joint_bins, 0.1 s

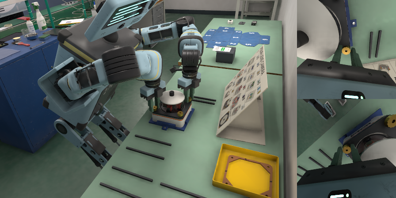R joints 152 19 -114 129 -74 63 127, 341 -56 81, 0 0 -100, 46 89 0, 27. L joints 133 22 -100 103 99 -82 -128, 476 59 80, 0 1 -100, 45 89 0, 27. Torso joints 337. Base. Camera 668 -868 700, -33 77 -55, 93 35 -7

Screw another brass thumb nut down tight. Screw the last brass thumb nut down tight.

127 130 129 131 123 128 132 87 127 129 129 126 130 128 126 86 128 128 128 128
